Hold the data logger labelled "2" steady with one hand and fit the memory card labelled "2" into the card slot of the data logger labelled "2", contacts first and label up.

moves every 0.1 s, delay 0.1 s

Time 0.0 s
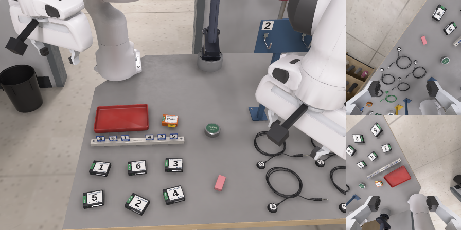C544 R431601398502600495410504544080e447513514 L557612343492600498436497576080e636526430

hold
L499500500
L494502500500500502500
L485505500500500505500e495502496
L476508499499500508500e490502495
L467510499498499510500e488504493
L462513499498498512500e485506490
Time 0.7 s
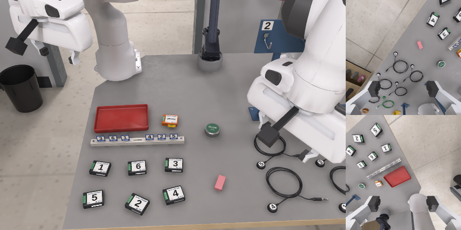C544 R431601398502600495410504544080e447513514 L548615343483599497436491576080e632527428

L457514498497497514500e481506490
L456514497496495515500e478507490
L456515496495494515500e475508491
L459516494493492515500e472508492
L463515493491491514500e469508494
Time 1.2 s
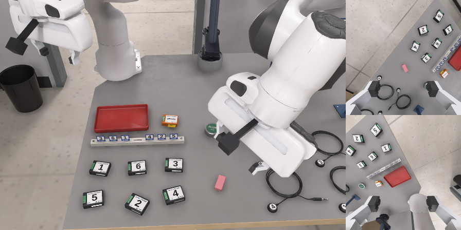C544 R431601398502600495410504544080e447513514 L525623341459590490434478572080e619532422

L469514492490490512500e468508496
L475512492489489511500e466509499
L482510491487488509500e466508501
L488507491486488507500e467508504
L493504493486488505500
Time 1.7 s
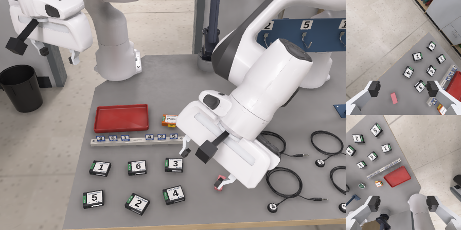C544 R431601398502600495410504544080e447513514 L510629337445576464425476562080e602537421

L497500494486489504500
L500497495487491503500
L502496496489492502500
L502495498490493501500
L502496499493495500500
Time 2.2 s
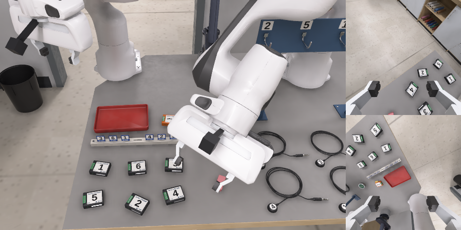C544 R431601398502600495410504544080e447513514 L510628334449561439417484553080e590539425

L501498499496497500500
hold
hold
hold
hold
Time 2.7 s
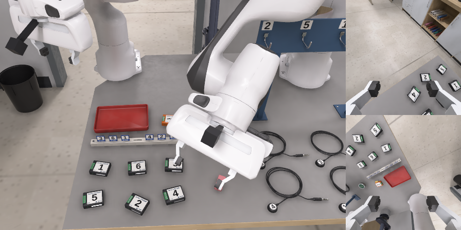C544 R431601398502600495410504544080e447513514 L510628334451558434415486551080e588540426

L489507503501500498486
L476515506502499496500e468510515
L465523510503499495500e453517524
L462526510503498494500
L460531511503498493500
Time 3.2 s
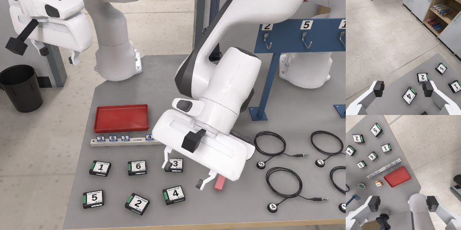C544 R431601398502600495410504544080e447513513 L499636336456563436414490550066e571547434

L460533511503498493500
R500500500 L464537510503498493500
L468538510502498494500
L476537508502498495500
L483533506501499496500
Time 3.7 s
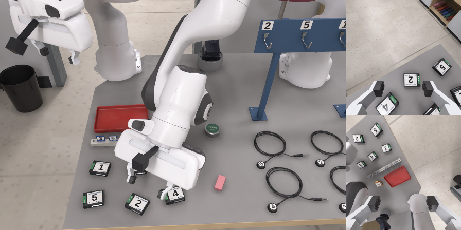C544 R431601398502600495410504544080e447513514 L479656341466572440411497546066e552570447

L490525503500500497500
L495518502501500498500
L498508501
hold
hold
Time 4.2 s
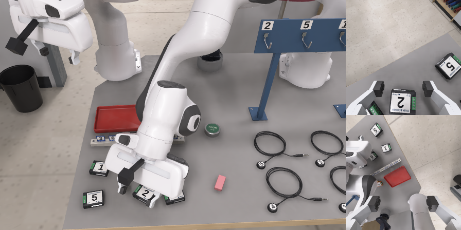C544 R431601398502600495410504544080e447513514 L475665343470575441411500545066e549577448

hold
L506501509499502501490
L511501518498503501500
L510500519498503501500
L507500516498503501500
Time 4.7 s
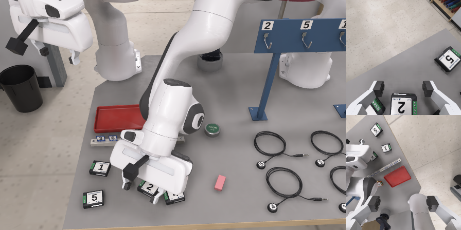C544 R431601398502600495410504544080e447513513 L478666348467573440412500548058e550572449

L505500508
hold
hold
L500500501
L500500501
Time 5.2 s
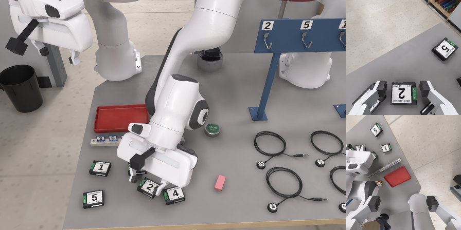C544 R431601398502600495410504544080e447513514 L480666351465572440413500550056e551570449

hold
hold
hold
L500506500
L501512501
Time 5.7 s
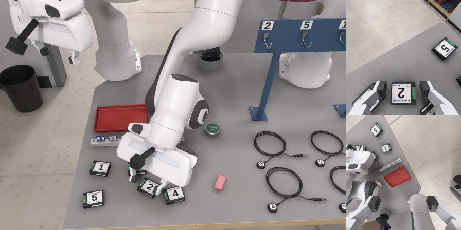C544 R431601398502600495410504544080e447513514 L480666351465572440413500550056e551570448

L501514501
L499511500
L499508500
L500505500
L500502500
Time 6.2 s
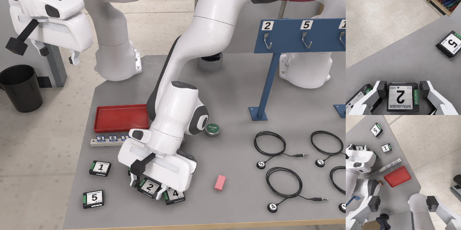C544 R431601398502600495410504544080e447513514 L480672351466572440413500550056e550575448

hold
L500500500500500500460
L500500500500500500460
L500500500500500500460
L500500500500500500490
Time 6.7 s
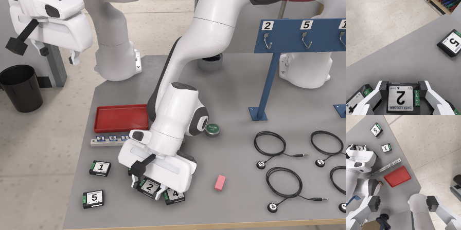C544 R431601398502600495410504544080e447513514 L480672351465572440413500550049e550575447

L500498500500500500490
L501487500500500500490
R501501500500501500460 L501472500501501501500
R508506500499504502460 L503459500502501501500
R517513499497507505460 L507453500504501502500
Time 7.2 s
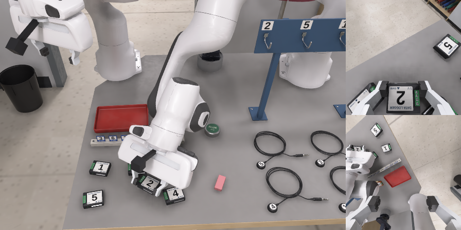C544 R433602398500600494412503547076e447513513 L481661351464572441414499551049e553565448

R525519499496510507460 L512450500507502504500
R529523499495512508460 L517452500509504505500
R530524500495512509471 L520459501512505507500e552454472
R529524500495512508500 L523466502514506508500
R528523499494512507500 L524472502514506508500
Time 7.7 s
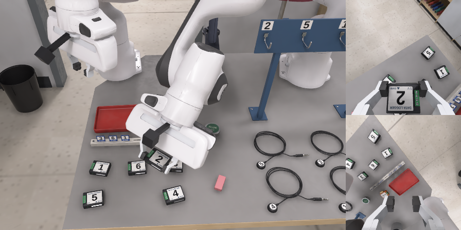C544 R447613397484598489423495564018e454512510 L489639352453575454418483555049e577540436

R527522499495512507500 L523479502513507508500
R527522499495512508500 L524486502514507509500
R527524499495512509500 L527490501515507510500
R528526499495512509500e516499471 L527493501515508511500e568507470
R529527500495513508500 L527496502515508511500e569515471
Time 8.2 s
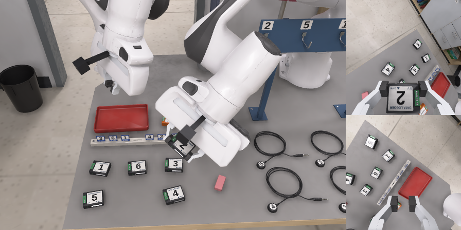C544 R462626397465593486443491582018e462511497 L503631354437575479429457556049e610535420

R528526500495513508500 L528498501515507511500e566522475
R526526500495512508500 L528500501515507511500e563527479
R525526500495512508500 L526502501514507510500e556531483
R525525499495512508500e454512420 L523503501512506509500e547531488
R524525498494513508500e464525421 L518504501510505507500e536528492
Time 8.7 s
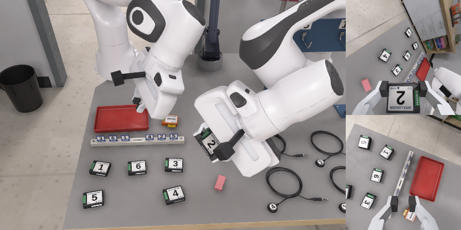C544 R477641397448584489467492594018e450514464 L518631355424565506446432549049e640548411

R522529500495513509500 L513503500508503505500e526522495
R519529500495512509500 L508501500505502504500
R515527501496511508500
R511522501497509506500
R507516501498506505500 L500500500
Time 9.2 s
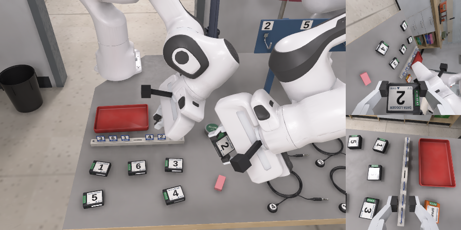C544 R487655396433575496492499600018e449531435 L523632355420558515453424545049e648555409

R504509501499503503500
R501504501
L500500500
hold
hold
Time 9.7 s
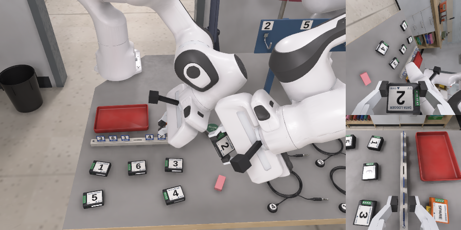C544 R489659396431572497496500600018e451534432 L523632355420558515453424544049e648555409

R499506500
R499512501
R499513501
R500511500
R500508500
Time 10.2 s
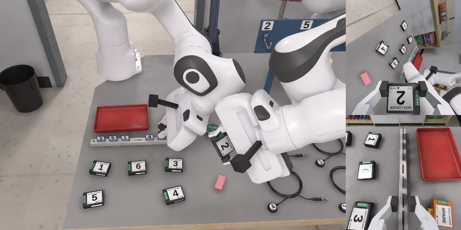C544 R488664396431572497496500600018e451537429 L523632355420558515453424544049e648555409

R500505500
R500502500
hold
R500500500
R500500499500500500482
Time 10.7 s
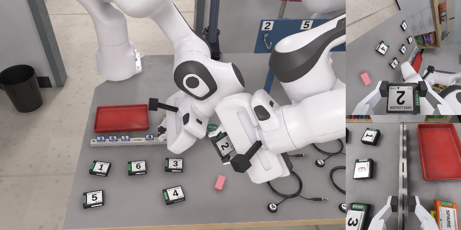C544 R488666397431572497496500600018e452538428 L523632355420558515453424544049e648555409

hold
hold
hold
hold
R500497500
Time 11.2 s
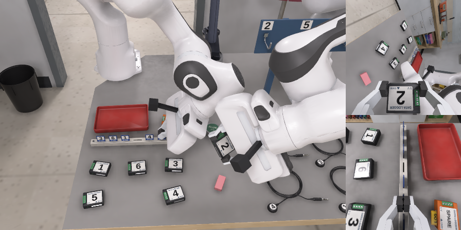C544 R488666396431572497496500600001e452538428 L523632355420558515453424544049e648555409

R500494500
R500491500
R500488500500500499500
R501486499500498495500
R502486495499495491500
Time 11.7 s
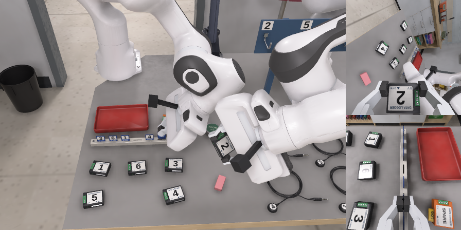C544 R489660396433574496494500600001e450533433 L523632355420558515453424544049e648555409

R503486491499494487500e483482518
R504486488500493485500
R504488485500493484500
R506490484500493483500
R506491483500493483500
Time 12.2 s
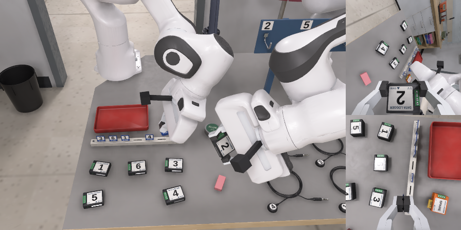C544 R491653389457590488481505598001e442524443 L523632355420558515453424544049e648555409

R506492482500493483500
R506493482500493484500
R507493482500493484500
R508493481499493483500
R507494481499493483500e475509494
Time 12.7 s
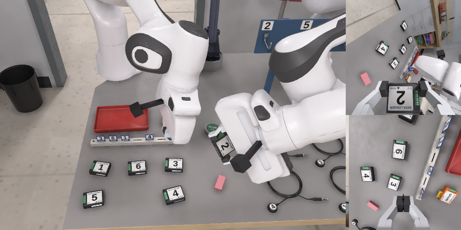C544 R495649380485598484471512595001e433523445 L523632355420558515453424544049e648555409

R508494481500493483500
R508494481500493483500
R508495481499493483500
R507495481499493483500
R508495482500493484500
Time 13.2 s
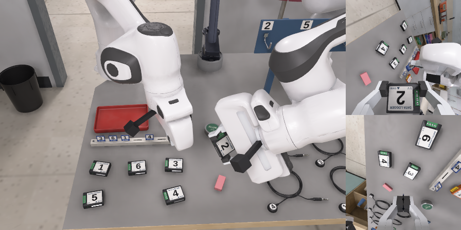C544 R499645370519597483463524590001e417533439 L523632355420558515453424545049e648555409

R509495482500493484500
R509495483500493483500
R508495483499493483500
R509495483499493484500
R509495483500494484500
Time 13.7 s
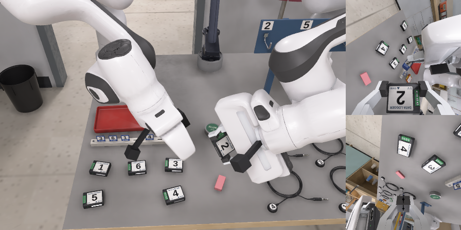C544 R504642360550586487459536584001e399553433 L523632355420558515453424545049e648555409

R509494484500494483500
R509495485499493483500
R509495486499493484500
R510495487500493484500
R510495489500493483500
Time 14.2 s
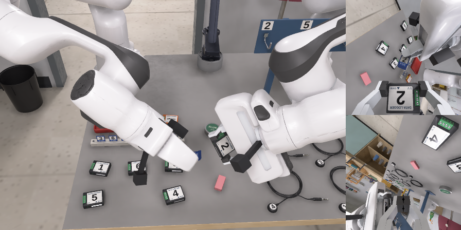C544 R509639352575566495461550578001e389581430 L523632355420558515453424545049e648555409

R510495490500494484500
R510495493500494486500e503530498
R510496497499495488500e505518497
R508497499499497490500e503513498
R507498500500497493500e503509498
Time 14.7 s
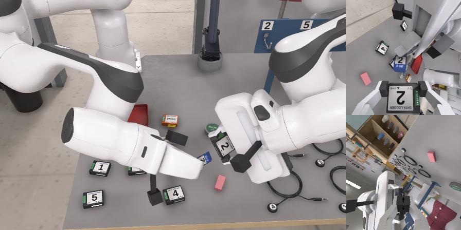C544 R515637348591542505468561573001e390598429 L523632355420558515453424545049e648555409

R505498501500498496500e502504498
R502499501500499498500e501499499
hold
R500500500
hold
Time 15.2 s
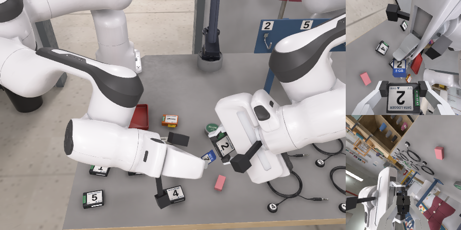C544 R516636348592538507469562572001e390598429 L523632355420558515453424544049e648555409

hold
hold
R502500502
R504500503e502492498
R504500503e502489497
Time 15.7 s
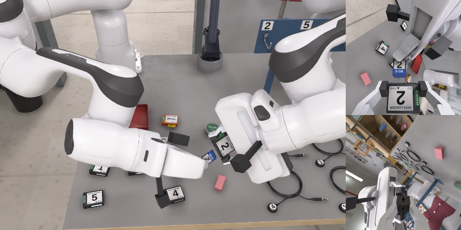C544 R517636349592538507469562572001e391597428 L523632355420558515453424544049e648555409

R503499502e502491498
R504500503e502492498
R505499503e503492497
R504499503e503492498
R504499503e502493498
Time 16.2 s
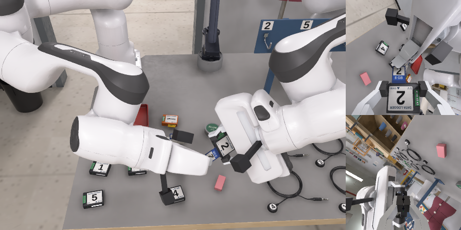C544 R519636350592538507469562572001e392592427 L523632355420558515453424544049e648555409

R504499503
R504499503
R504499503
R505499503
R505499503
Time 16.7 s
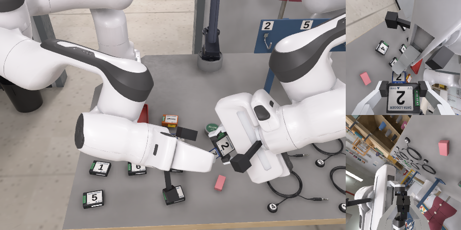C544 R521635351592538507469562572001e393591426 L523632355420558515453424544049e648555409

R505499503
R505498504
R506498504
hold
hold
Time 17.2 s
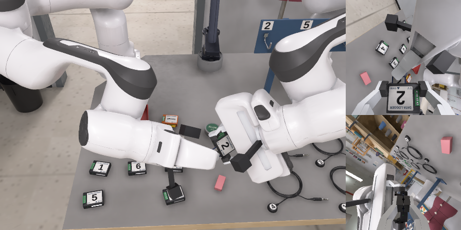C544 R523635352592538507469562572001e393590426 L523632355420558515453424544049e648555409

hold
R500500501
R499501500500499500517
R499501499
R499500499
